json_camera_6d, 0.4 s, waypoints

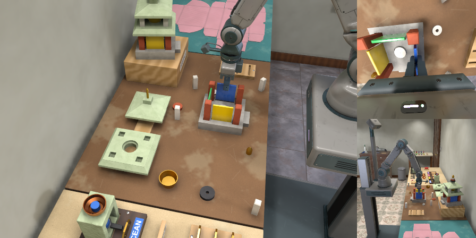R 174 -120 1179, 1 70 72, 22 -70 68, 5. Base. Camera 873, 0 -69 -72
{"arm": {"position": [0.174, -0.120, 1.179], "rotation": [-0.975, -0.156, 0.159, 0.223, -0.702, 0.677], "gripper": 0.005}, "base": [0.000, 0.000, 0.000]}

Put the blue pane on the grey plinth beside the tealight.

{"arm": {"position": [0.174, -0.113, 1.186], "rotation": [-0.975, -0.155, 0.159, 0.222, -0.702, 0.677], "gripper": 0.000}, "base": [0.000, 0.000, 0.000]}
